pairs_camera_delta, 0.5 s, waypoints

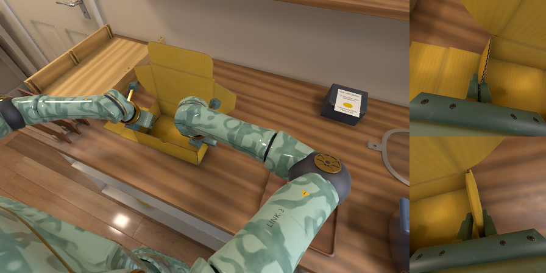R 0 16 692, 14 30 94, 92 32 -24, 22. L -198 -53 760, 22 13 97, 92 31 -25, 3. Base. Camera 605, -3 -58 -81

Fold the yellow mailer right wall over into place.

R: position x=+6 y=-4 z=-2 rotation rx=+6.9 ry=+3.0 rz=-2.4 grip=-15 | L: position x=-2 y=+1 z=+3 rotation rx=+0.4 ry=+0.7 rz=+0.3 grip=-2 | base forward=+0 left=+0 turn_left=+0.0
